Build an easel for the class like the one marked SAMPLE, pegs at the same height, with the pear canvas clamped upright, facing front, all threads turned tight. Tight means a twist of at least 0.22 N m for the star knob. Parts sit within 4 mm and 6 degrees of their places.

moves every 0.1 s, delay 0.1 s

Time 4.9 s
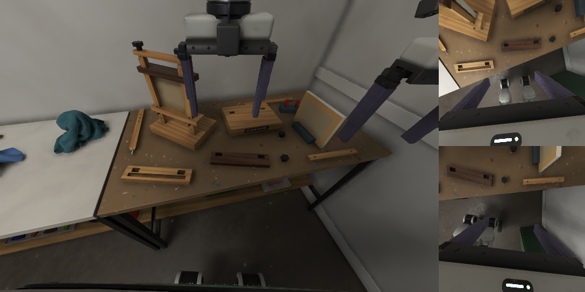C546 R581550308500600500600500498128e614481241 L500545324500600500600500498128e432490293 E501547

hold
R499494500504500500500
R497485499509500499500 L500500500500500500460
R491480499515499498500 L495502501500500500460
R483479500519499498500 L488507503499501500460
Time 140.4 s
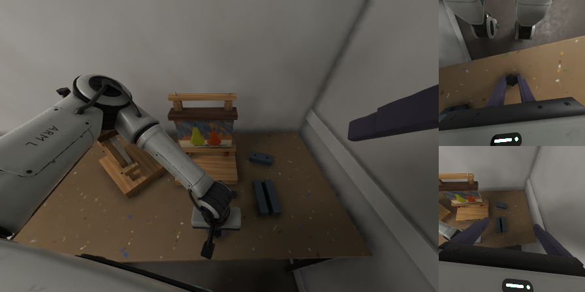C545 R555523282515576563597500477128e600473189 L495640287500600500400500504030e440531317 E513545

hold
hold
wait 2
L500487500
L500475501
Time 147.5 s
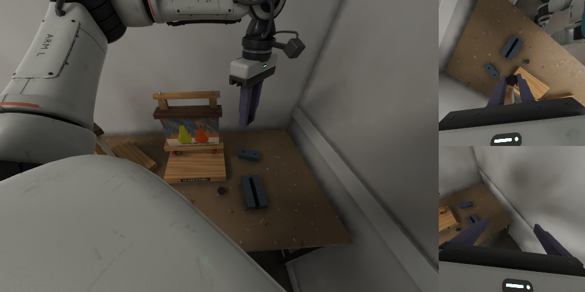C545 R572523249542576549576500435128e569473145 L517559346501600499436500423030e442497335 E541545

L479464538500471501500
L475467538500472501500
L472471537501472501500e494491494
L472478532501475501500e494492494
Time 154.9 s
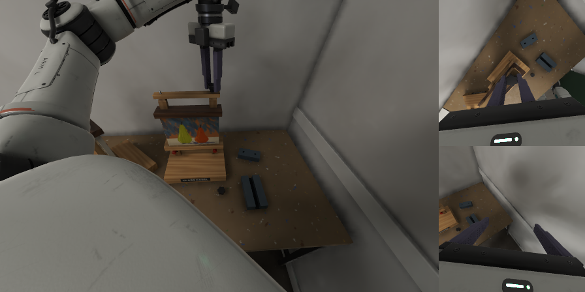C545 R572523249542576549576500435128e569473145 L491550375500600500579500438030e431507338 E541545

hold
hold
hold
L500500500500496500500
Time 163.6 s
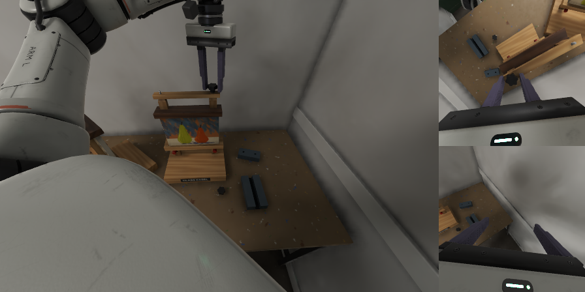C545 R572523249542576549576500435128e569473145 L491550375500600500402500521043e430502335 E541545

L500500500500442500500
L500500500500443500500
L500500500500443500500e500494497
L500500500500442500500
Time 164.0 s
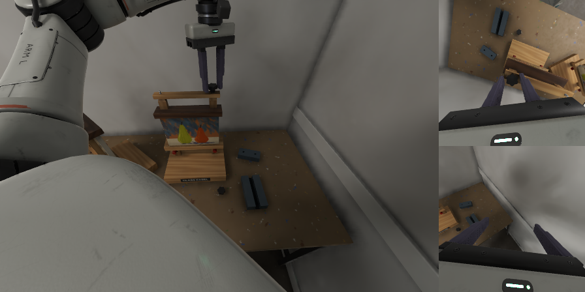C545 R572523249542576549576500435128e569473145 L491550375500600500421500439043e430501335 E541545

L500500500500442500500
L500500500500455500483
L500500500500478500500
hold
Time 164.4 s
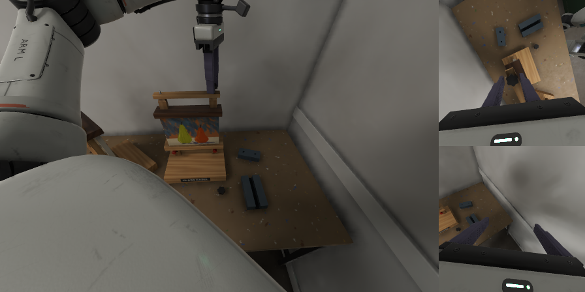C545 R572523249542576549576500435128e569473145 L491550375500600500481500402043e430498334 E541545

hold
hold
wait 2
L500500500500500500495
L500500500500513500500
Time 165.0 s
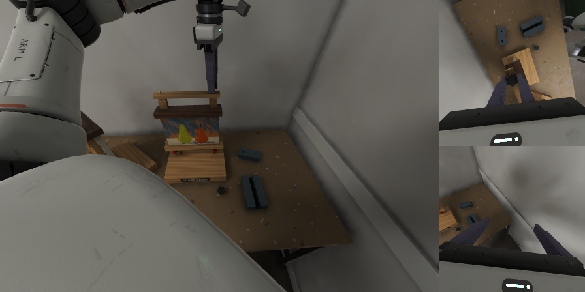C545 R572523249542576549576500435128e569473145 L491550375500600500482500402030e430498334 E541545

L500500500500536500500e501500501
L500500500500552500500
L500500500500557500500
L500500500500558500500
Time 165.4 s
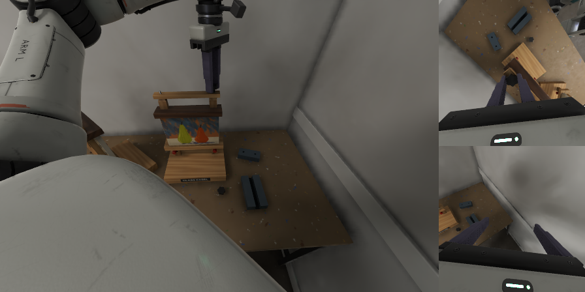C545 R572523249542576549576500435128e569473145 L491550375500600500440500420030e430499334 E541545

L500500500500558500500
L500500500500558500500e500502501
L500500500500558500500
L500500500500559500500
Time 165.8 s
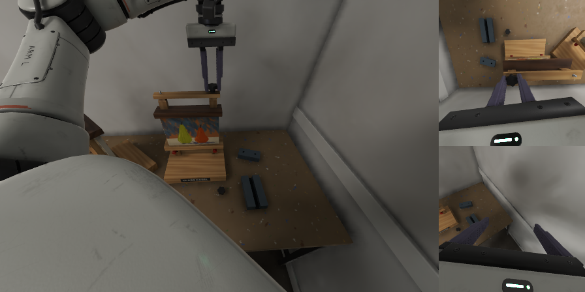C545 R572523249542576549576500435128e569473145 L491550375500600500400500494030e430501335 E541545

L500500500500559500500
L500500500500558500500
L500500500500558500500e499502500
L500500500500558500500
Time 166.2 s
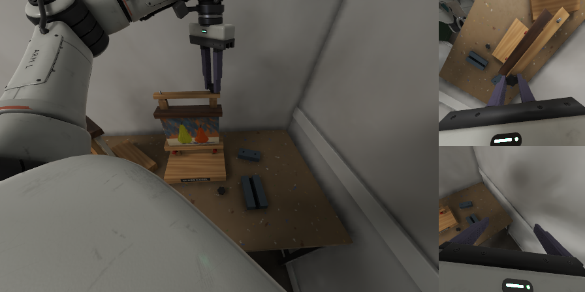C545 R572523249542576549576500435128e569473145 L491550375500600500432500573030e430504336 E541545

L500500500500558500500
L500500501500558500500
L500500500500558499500e500502501
L500500500500558499500
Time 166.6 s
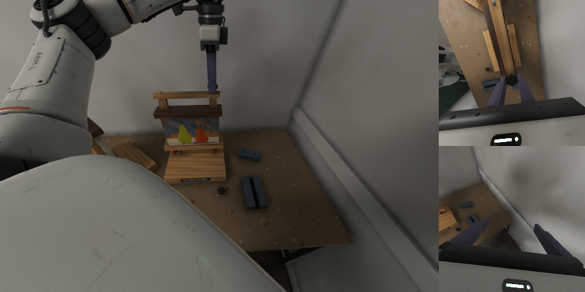C545 R572523249542576549576500435128e569473145 L491550375500600500512500599030e430505337 E541545

L501500500500558500500
L501500500500558500500
L500500500500558500500e500501501
L500500500500558500500
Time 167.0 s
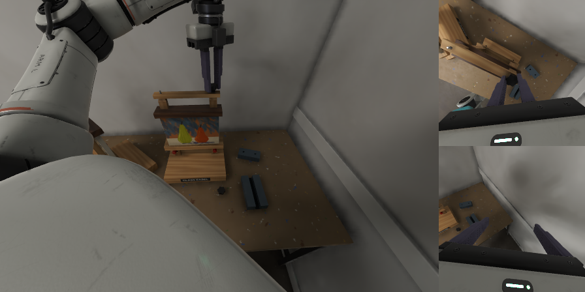C545 R572523249542576549576500435128e569473145 L491550375500600500584500554030e430506337 E541545

L500500500500558500500
L500500500500558500500
L500500500500558500500
L500500500500545500500e500500500
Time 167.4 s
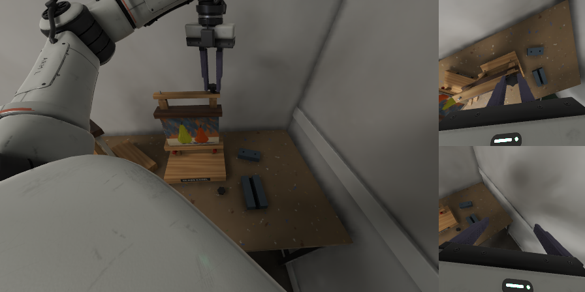C545 R572523249542576549576500435128e569473145 L491550375500600500596500471030e430508338 E541545

L500500500500522500500
hold
hold
L500500500500500500513
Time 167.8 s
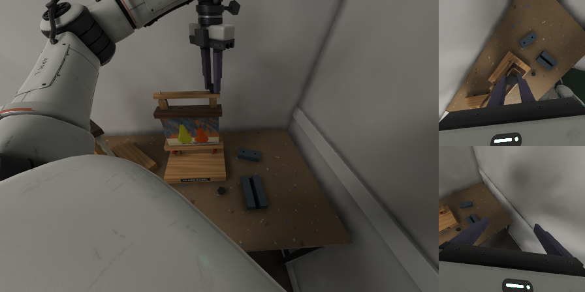C545 R572523249542576549576500435128e569473145 L491550375500600500576500435030e430508338 E541545

hold
hold
hold
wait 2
L500500500500496500500
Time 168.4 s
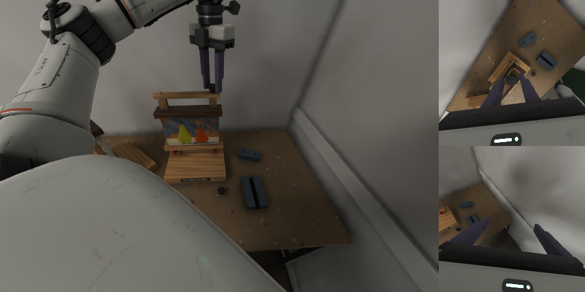C545 R572523249542576549576500435128e569473145 L491550375500600500576500435043e430508338 E541545

L500500500500476500500
L500500500500454500500
L500500500500444500500
L500500500500442500500e499495498
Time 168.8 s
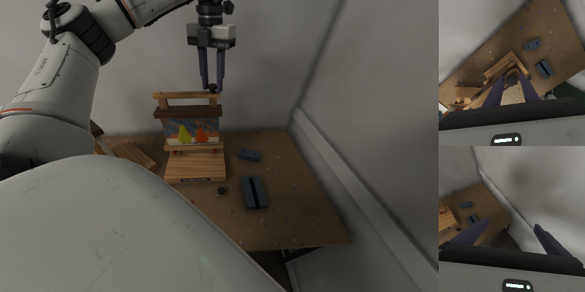C545 R572523249542576549576500435128e569473145 L491550375500600500594500465043e430508338 E541545

L500500500500442499500
L500500500500442499500
L500500500500442500500
L500500500500442500500e500495498
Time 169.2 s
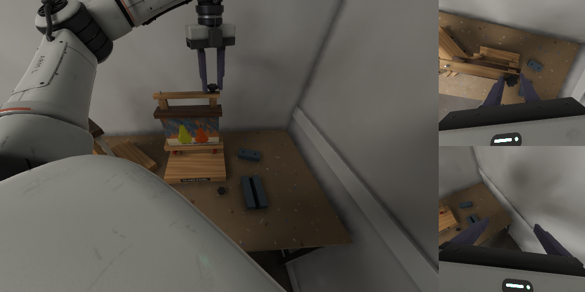C545 R572523249542576549576500435128e569473145 L491550375500600500587500549043e430506337 E541545

L500500500500442500500
L500500500500443500500
L500500500500443500500
L500500500500442499500e499495498
